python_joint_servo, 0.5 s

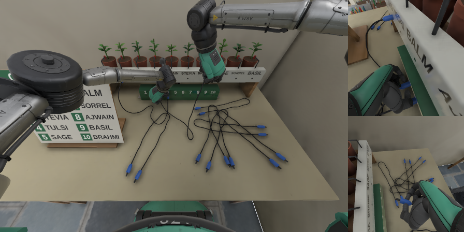R joints 116 25 -106 82 -86 100 10, 570 -133 215, 47 11 -88, -56 -73 -39, 2, tips 17 34 106, 18 57 108, 6 45 63, -10 43 56, -22 42 51. L joints 97 9 -116 61 -106 72 -18, 653 70 32, 41 -29 -86, 0 -95 32, 14, tips 17 -27 107, 18 -68 108, 7 -44 69, -10 -41 61, -22 -40 55. Torso joints 243. Base. Head 0 43. Camera 137 0 490, 64 0 -77, 0 -100 0
right.servo_j([2.026, 0.430, -1.849, 1.426, -1.497, 1.750, 0.170])
right.gripper.move(0.002)
right.move_thumb(0.017, 0.034, 0.106)
right.move_index(0.018, 0.057, 0.108)
right.move_middle(0.006, 0.045, 0.063)
right.move_ring(-0.010, 0.043, 0.056)
right.move_little(-0.022, 0.042, 0.051)
left.servo_j([1.699, 0.155, -2.027, 1.066, -1.850, 1.264, -0.321])
left.gripper.move(0.014)
left.move_thumb(0.017, -0.027, 0.107)
left.move_index(0.018, -0.068, 0.108)
left.move_middle(0.007, -0.044, 0.069)
left.move_ring(-0.010, -0.041, 0.061)
left.move_little(-0.022, -0.040, 0.055)
torso.move(0.243)
base.move(0.000, 0.000, 0.000)
head.move(0.001, 0.750)

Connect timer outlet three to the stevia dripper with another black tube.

right.gripper.move(0.000)
right.move_thumb(0.018, 0.043, 0.101)
right.move_index(0.020, 0.047, 0.102)
right.move_ring(-0.011, 0.042, 0.056)
left.servo_j([1.747, 0.216, -2.026, 1.194, -1.854, 1.294, -0.271])
left.move_thumb(0.017, -0.026, 0.106)
left.move_index(0.018, -0.067, 0.107)
left.move_middle(0.006, -0.044, 0.074)
left.move_ring(-0.010, -0.041, 0.064)
left.move_little(-0.021, -0.039, 0.058)
